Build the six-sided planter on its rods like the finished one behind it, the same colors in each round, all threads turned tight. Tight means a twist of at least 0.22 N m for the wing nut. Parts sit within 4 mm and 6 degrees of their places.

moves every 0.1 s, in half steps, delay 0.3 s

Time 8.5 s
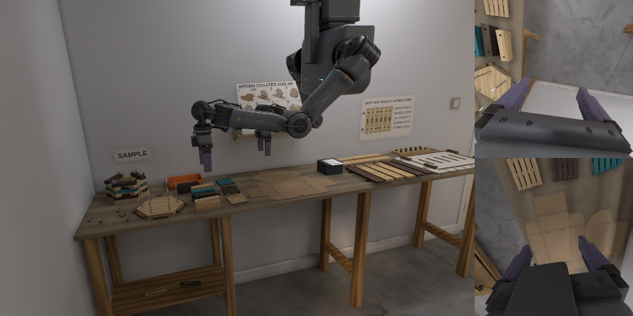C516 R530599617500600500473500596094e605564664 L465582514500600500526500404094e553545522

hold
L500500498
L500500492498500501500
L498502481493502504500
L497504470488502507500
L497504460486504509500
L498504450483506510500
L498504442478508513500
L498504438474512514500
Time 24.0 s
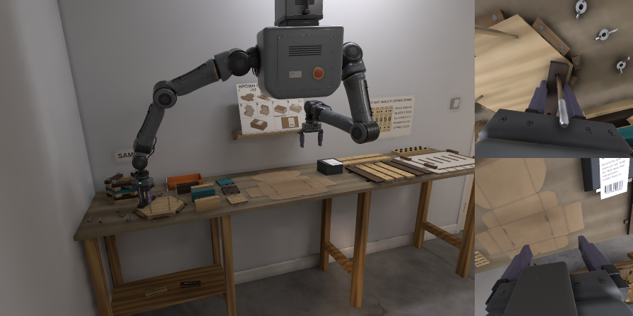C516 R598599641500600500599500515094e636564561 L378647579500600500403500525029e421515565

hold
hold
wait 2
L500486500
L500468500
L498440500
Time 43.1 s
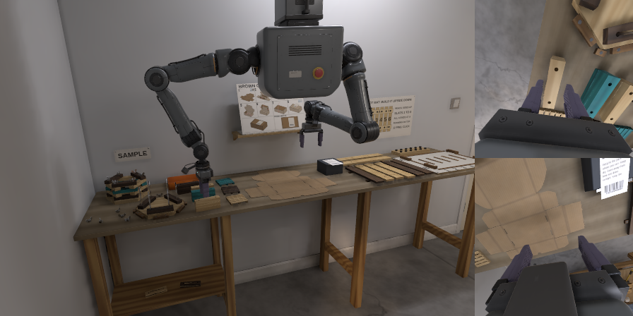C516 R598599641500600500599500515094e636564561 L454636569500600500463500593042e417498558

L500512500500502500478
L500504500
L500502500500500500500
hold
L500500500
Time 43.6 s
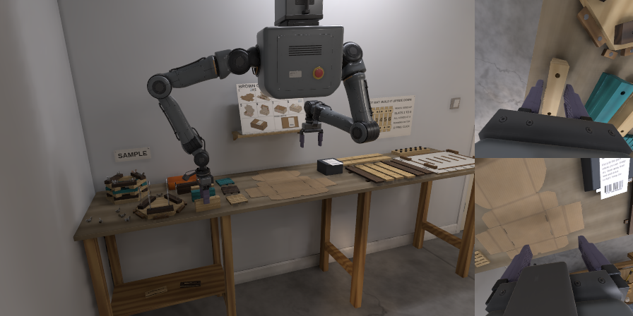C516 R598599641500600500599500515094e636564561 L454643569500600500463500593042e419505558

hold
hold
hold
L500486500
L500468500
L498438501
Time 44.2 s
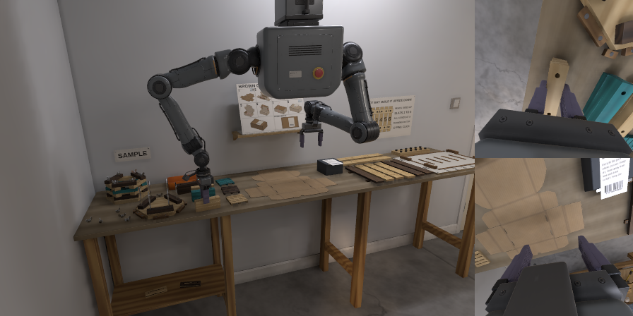C516 R598599641500600500599500515094e636564561 L454643569500600500463500593029e419506558

L491414504
L469402511
L444406519500502500500e499390487
L416432531500506500500e505414487
L396464539500506500500
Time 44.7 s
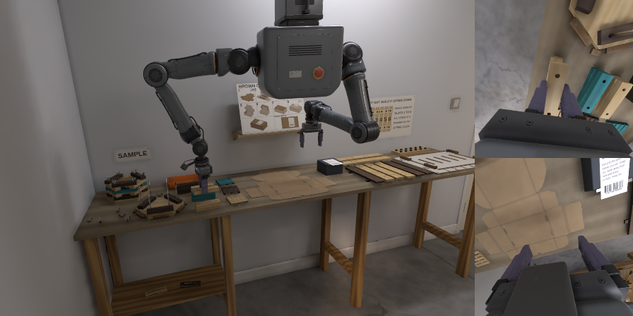C516 R598599641500600500599500515094e636564561 L452628570500600500463500593029e417493558

L387486541498506500500
L383496544500506500500
L383500544500506500500
L384500544500506500500
L389500543
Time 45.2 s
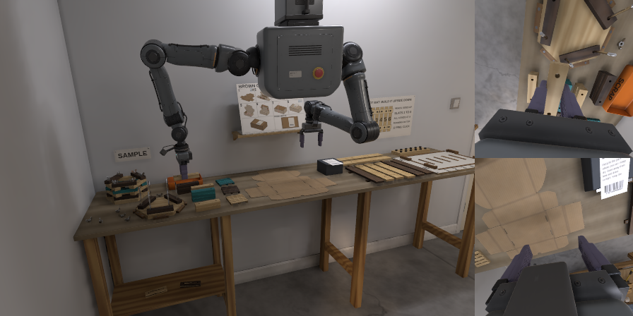C516 R598599641500600500599500515094e636564561 L426615580500600500468500595029e417474556

L398500539500504502500
L416504531500504502500
L437510524500504500500
L464516514
L486518505
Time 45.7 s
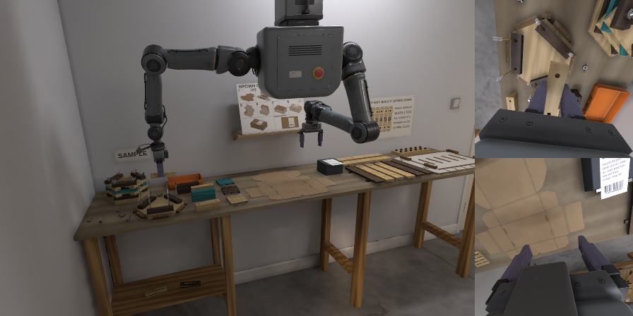C516 R598599641500600500599500515094e636564561 L396615591500600500472500596029e416480558

L496512501
hold
hold
hold
hold
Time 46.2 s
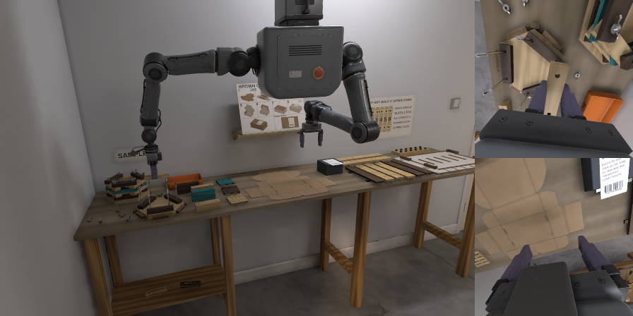C516 R598599641500600500599500515094e636564561 L389618594500600500474500596029e416487560

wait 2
L500510500
L500520498
L502530499
L500540500
L500560500
L500578500
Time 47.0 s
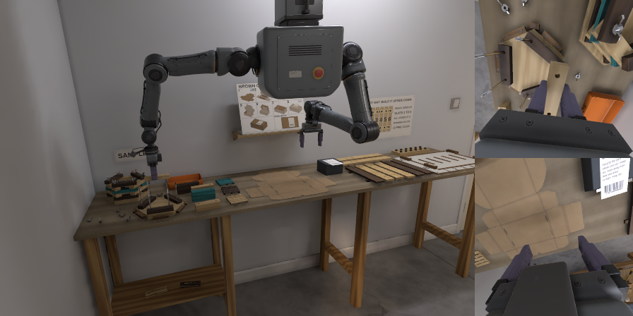C516 R598599641500600500599500515094e636564561 L389621594500600500474500596029e416489560

L502576500
L500560500
L498536500
L500518500500500500513
L500508500
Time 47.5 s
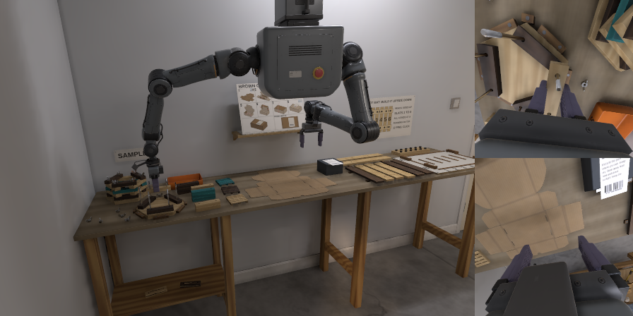C516 R598599641500600500599500515094e636564561 L389638594501600500474500596029e418505564

hold
hold
hold
hold
hold
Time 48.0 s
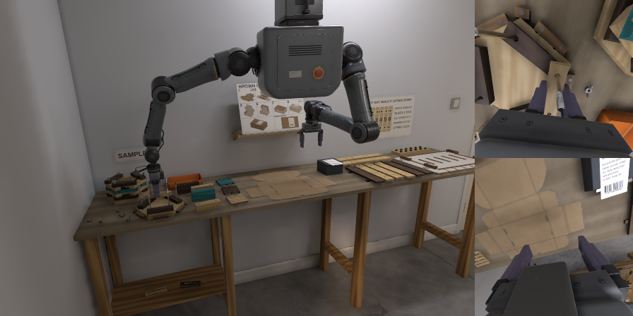C516 R598599641500600500599500515094e636564561 L389643594500600500474500596029e419510566

hold
L500486500
L500468500
L498438500
L502412499
L514398493
L536404486500498500500
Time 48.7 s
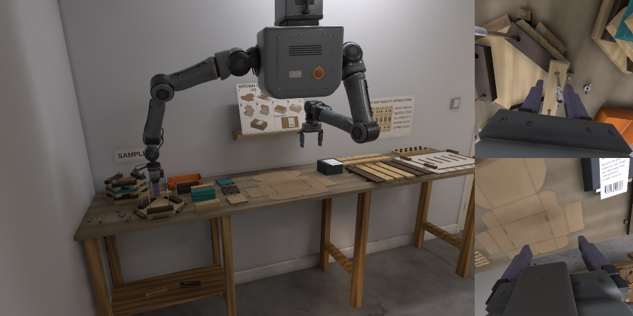C516 R598599641500600500599500515094e636564561 L389640594500600500474500596042e418507565

L574442475500496500500
L606480462500496498500
L619500457500494498500
L617502456500494500500
L617502456500494500500
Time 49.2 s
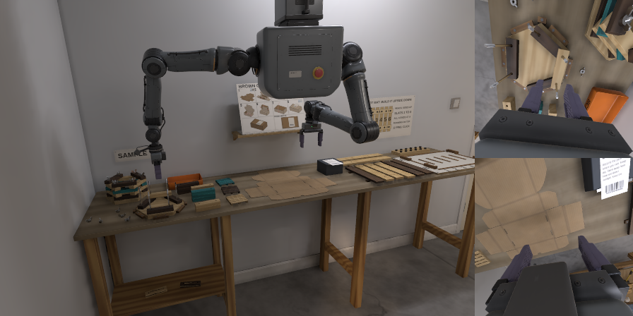C516 R598599641500600500599500515094e636564561 L398617591499600500472500596042e416481559

L617502456500494498500
L615508458500494498500
L611520459500494500500
L595546465500496500500
L572570474500496500500
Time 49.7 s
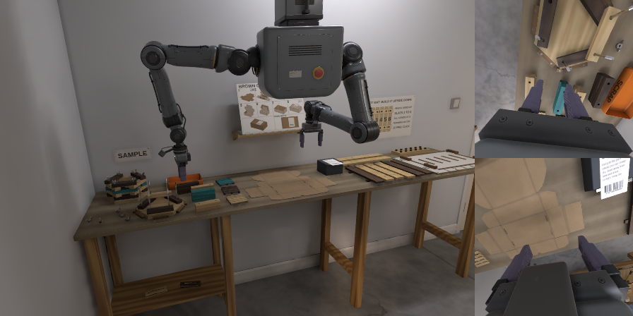C516 R598599641500600500599500515094e636564561 L431617578500600500467500594042e417475557

L545576484
L520566493
L504546499
L500528500
L498514500
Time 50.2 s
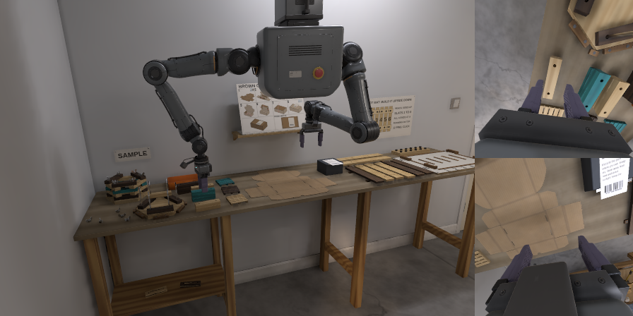C516 R598599641500600500599500515094e636564561 L453631570500600500463500593042e417494558

hold
hold
hold
hold
L500514500500502500500
